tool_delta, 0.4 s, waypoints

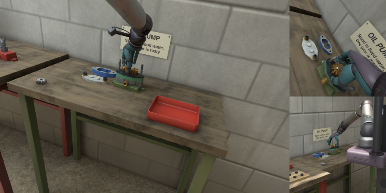R -42 298 806, 0 100 0, -26 0 96, 55, tips 15 12 124, 21 82 125, 4 83 125, -13 83 122, -27 84 109. Base. Camera 389, 7 47 88, 99 -14 0

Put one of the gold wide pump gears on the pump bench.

R500500500500500500487t500506500i500492500m500492500r500492500l500494500 B500500500
